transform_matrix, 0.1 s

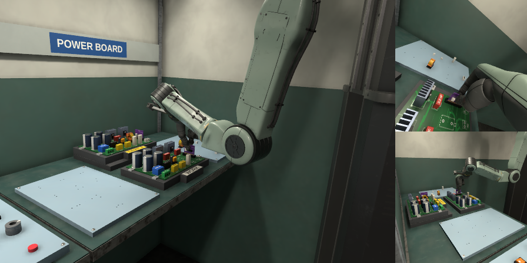R 402 -345 65, -3 -16 -99, -44 -89 15, 0, tips 20 50 148, 22 63 150, 8 54 76, -13 52 68. Camera 93 596 370, 27 -93 -24, -96 -29 4
matrix: 0.899 -0.437 -0.029 0.402 -0.436 -0.886 -0.156 -0.345 0.043 0.153 -0.987 0.065; gripper: 0.000; thumb: 0.020 0.050 0.148; index: 0.022 0.063 0.150; middle: 0.008 0.054 0.076; ring: -0.013 0.052 0.068

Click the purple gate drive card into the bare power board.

matrix: 0.907 -0.421 -0.029 0.402 -0.420 -0.893 -0.165 -0.346 0.044 0.161 -0.986 0.064; thumb: 0.030 0.090 0.127; index: 0.031 0.021 0.124; middle: 0.008 0.053 0.077
